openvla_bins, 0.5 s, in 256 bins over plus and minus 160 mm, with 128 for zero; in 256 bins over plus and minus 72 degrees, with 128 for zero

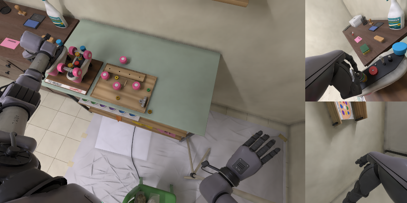R 369 165 547, 82 -18 54, 18 -82 -54, 96, tips 15 -12 123, 26 105 124, 5 106 125, -16 106 122, -40 102 103. L -620 -239 858, 0 36 93, 93 34 -13, 9, tips 15 -28 109, 22 -59 110, 5 -44 64, -12 -42 58, -28 -39 52. Base. Head 33 69. Camera 869, 0 -36 -93

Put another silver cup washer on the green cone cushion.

128 128 128 128 128 128 255 128 128 128 128 128 128 128 128 128 128 128 128 128 128 128 128 128 128 128 128 128 31 127 133 130 129 123 129 128 128 129 128 128 128 128 128 128 128 128 128 128 128
